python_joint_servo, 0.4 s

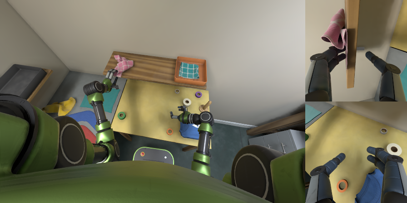R joints 11 -17 110 59 -95 30, 441 -117 171, 61 43 -67, 57 -82 0, 52, tips 0 -35 145, 12 34 146, -12 34 146. L joints 26 -2 113 22 -79 -34, 604 341 308, 96 -17 -20, -20 4 -98, 47, tips 0 32 145, 12 -32 147, -12 -32 147. Torso joints 751. Base. Camera 95 8 957, 45 6 -89, 13 -99 0
right.servo_j([0.184, -0.299, 1.914, 1.033, -1.654, 0.522])
right.gripper.move(0.052)
right.move_thumb(0.000, -0.035, 0.145)
right.move_index(0.012, 0.034, 0.146)
right.move_middle(-0.012, 0.034, 0.146)
left.servo_j([0.451, -0.038, 1.973, 0.376, -1.380, -0.591])
left.gripper.move(0.047)
left.move_thumb(0.000, 0.032, 0.145)
left.move_index(0.012, -0.032, 0.147)
left.move_middle(-0.012, -0.032, 0.147)
torso.move(0.751)
base.move(0.000, 0.000, 0.000)

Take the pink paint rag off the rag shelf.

right.servo_j([0.184, -0.299, 1.915, 1.033, -1.653, 0.524])
left.servo_j([0.471, -0.065, 2.000, 0.386, -1.390, -0.609])
left.gripper.move(0.032)
left.move_thumb(0.000, 0.033, 0.145)
left.move_index(0.012, -0.027, 0.146)
left.move_middle(-0.012, -0.027, 0.146)
base.move(0.000, 0.000, 0.001)
